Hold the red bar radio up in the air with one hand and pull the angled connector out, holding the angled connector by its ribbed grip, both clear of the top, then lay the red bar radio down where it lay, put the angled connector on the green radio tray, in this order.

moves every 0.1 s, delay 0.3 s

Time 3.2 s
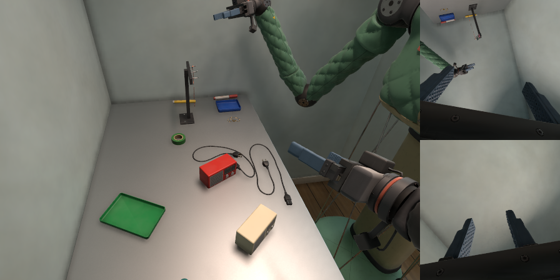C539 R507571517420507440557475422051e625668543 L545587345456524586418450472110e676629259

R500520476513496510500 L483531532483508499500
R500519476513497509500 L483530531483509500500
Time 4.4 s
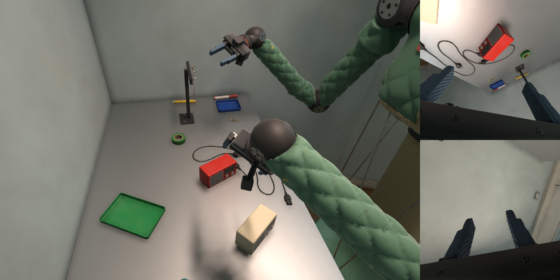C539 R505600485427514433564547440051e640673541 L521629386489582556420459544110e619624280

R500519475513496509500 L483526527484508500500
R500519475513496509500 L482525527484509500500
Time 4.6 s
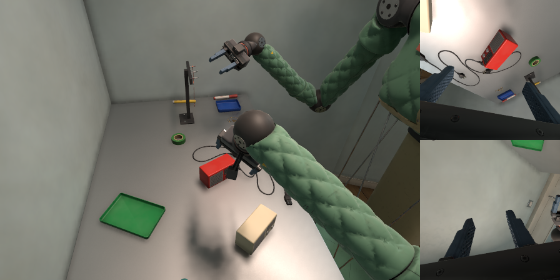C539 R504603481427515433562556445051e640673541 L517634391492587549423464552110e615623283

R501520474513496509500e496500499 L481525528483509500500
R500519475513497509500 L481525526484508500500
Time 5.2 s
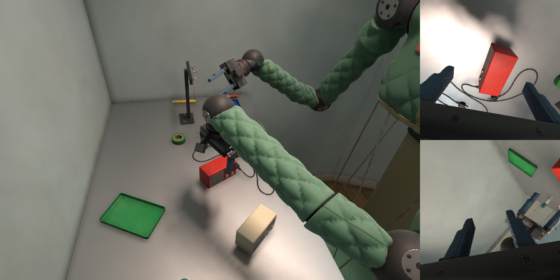C539 R503617464429520433551581470051e641672543 L504652409499599515435488575110e590617306

R502502494 L498503504
L500499500500501501500
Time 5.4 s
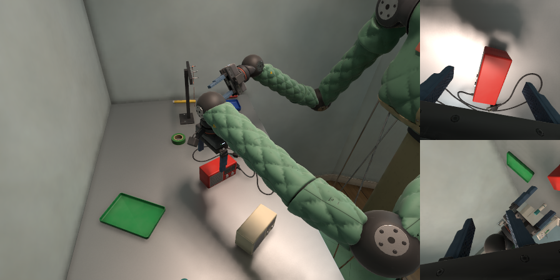C539 R502621460429522433546586479051e641672544 L500658415501600503440498580110e582614318

hold
hold
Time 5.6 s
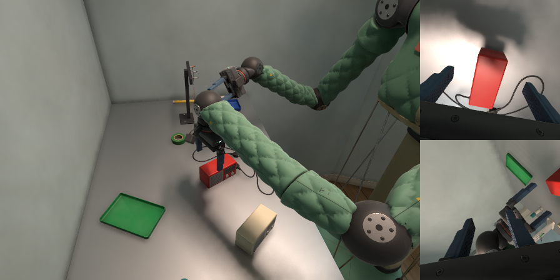C539 R502623459430522433545587481051e640672544 L499659417501600500441501581110e580614320

hold
L501499501
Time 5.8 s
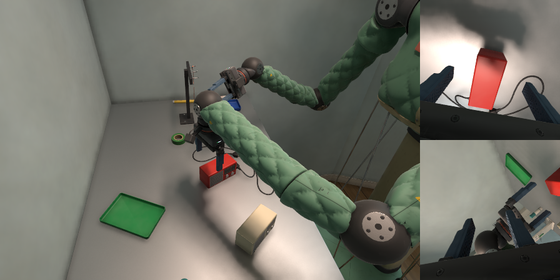C539 R503622459430522433545587481051e640672544 L499659416500600500442500581110e580614320

R502498499 L502498501
R502497499
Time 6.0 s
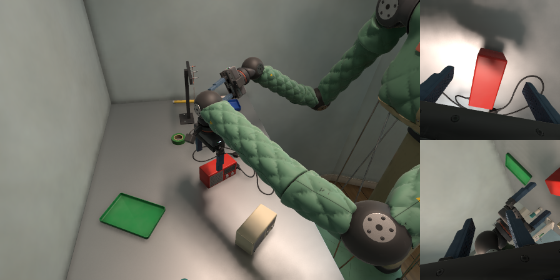C539 R503622459429522433545587481051e640672544 L499659416500600500442500581110e580614320

R502497499 L502497499
hold
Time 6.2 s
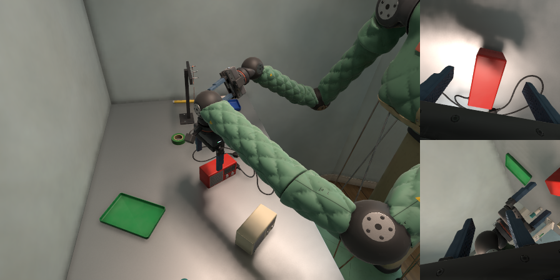C539 R503622459430522433545587481051e640672544 L499659417500600500442500581110e580614320

hold
hold
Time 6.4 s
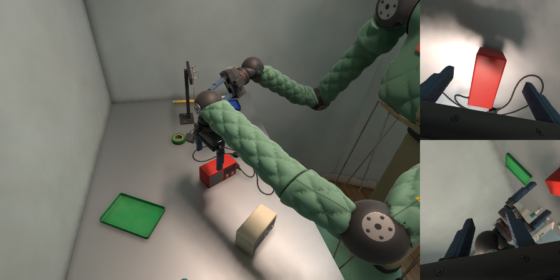C539 R503622459430522433545587481051e640672544 L499659417500600500442500581110e580614320

L501504500500500500486
L501511499
L501521498
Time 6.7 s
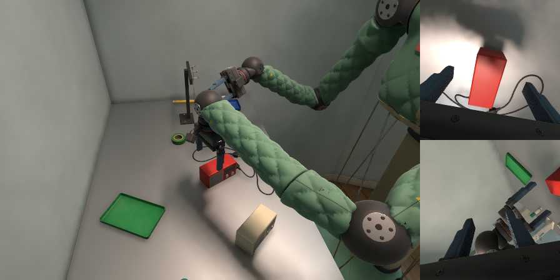C539 R503622459430522433545587481051e640672544 L499659417500600500442500581110e580614320

L501530498e503510507
L501538498499499500500e504512508
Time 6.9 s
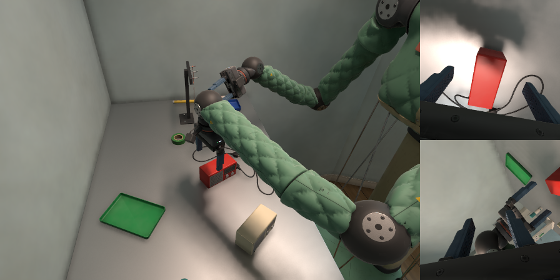C539 R503622459430522433545587481051e640672544 L499660417500600500442500581110e581614320

L501537498499499501484e504513509
L501530498500500501500e504512509
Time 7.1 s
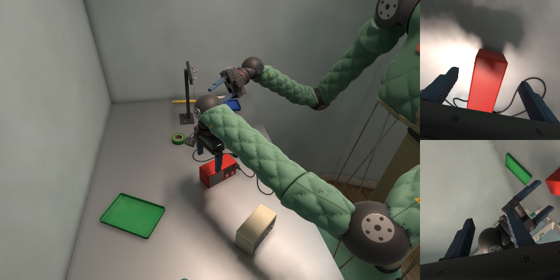C539 R503622459430522433545587481051e640672544 L499664417500600500442500581096e581616321

L502521499e502508508
L501513499
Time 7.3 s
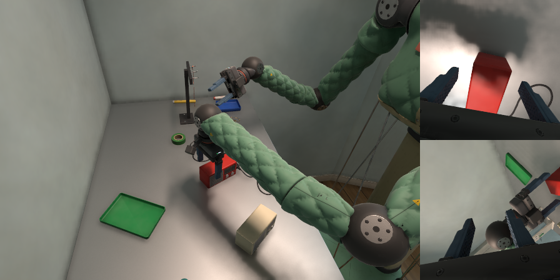C539 R503622459430522433545587481051e640672544 L499675416500600499441501581086e583620322

L501507499
hold
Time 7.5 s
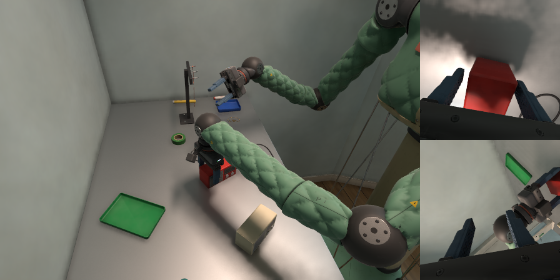C539 R503622459430522433545587481051e640672544 L499681416500600500441500581080e584622323

hold
L501498499500500500460
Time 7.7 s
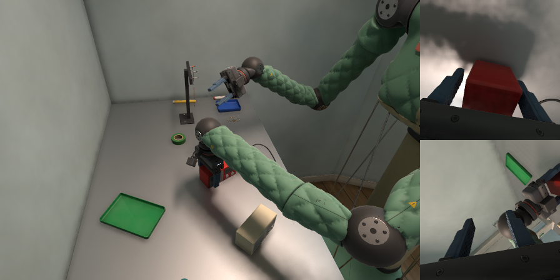C539 R503622459430522433545587481051e640672544 L499684416500600499441500581080e585623323

L501498499500500500460
L501498500500500500460
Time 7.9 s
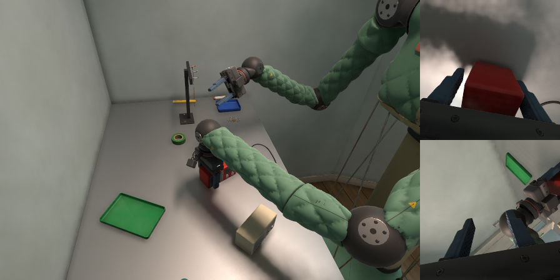C539 R503622459430522433545587481051e640672544 L499684416500600499441500581080e585623323

L501499500500500500460
L502499499500500500490
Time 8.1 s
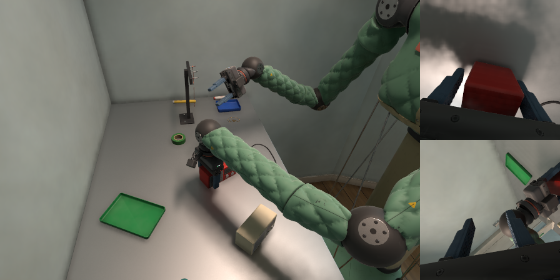C539 R503622459430522433545587481051e640672544 L499684416500600499441500581080e585623323

L502499499500500500490
R502499499 L502498499500500500490
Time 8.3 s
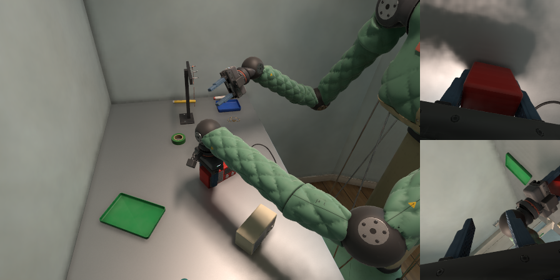C539 R503622459430522433545587481051e640672544 L499684416500600499441500581060e585623323

R505502497502500502500 L502493500
R509507494504499503500 L501487500
R516514490507498505500 L499474500501499499500
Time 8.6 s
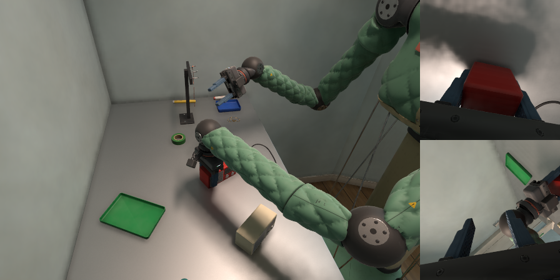C539 R503622459430522433545587481051e640672544 L499684416500600499441500581060e585623323

R522521486511497508500 L497463500503498496500
R525526485513497509500e519500506 L491462501506497492500
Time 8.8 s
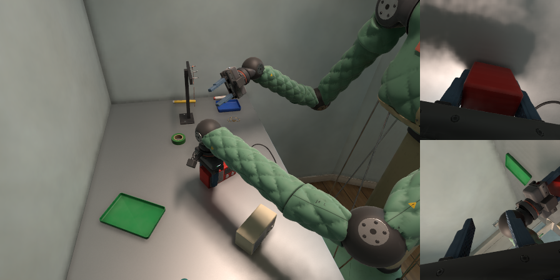C539 R503623458429522433544588482051e641672544 L499684416500600499441500581060e585623323

R526528484513496510500e520500505 L485466503508495489500
R526528484513496509500e518499505 L482471504509494488500
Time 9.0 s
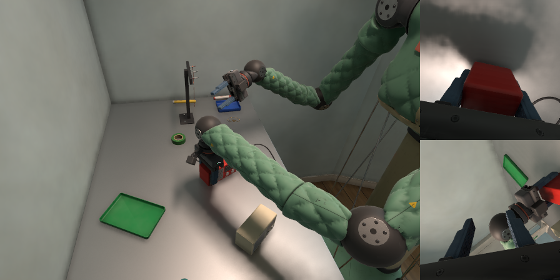C539 R507627456429523433540591490051e647671546 L498677416501600500441500580060e583620323

R523525485512497508500e514498505 L484475504508495489500
R518518488509498506500e509499503 L489481501506496492500
